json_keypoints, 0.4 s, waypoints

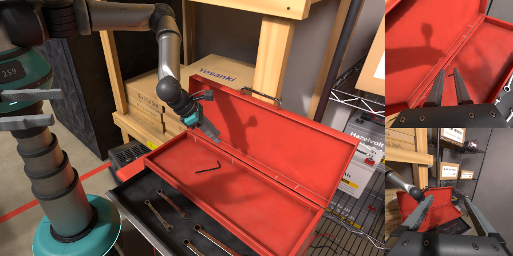R 383 -9 1144, 53 84 -7, 85 -53 2, 80. L 424 406 862, 37 49 -79, 67 -73 -14, 22. Camera 828 -111 1376, -57 57 -59, 72 70 -1
{"right": {"points": [319.5, -109.9, 1152.3, 341.0, 18.0, 1142.9, 425.6, -35.3, 1144.8]}, "left": {"points": [379.8, 346.7, 956.9, 438.2, 390.7, 859.5, 410.1, 421.1, 865.3]}}

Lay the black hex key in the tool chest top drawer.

{"left": {"points": [372.3, 322.8, 850.4, 428.8, 374.4, 755.6, 393.2, 396.3, 755.5]}}
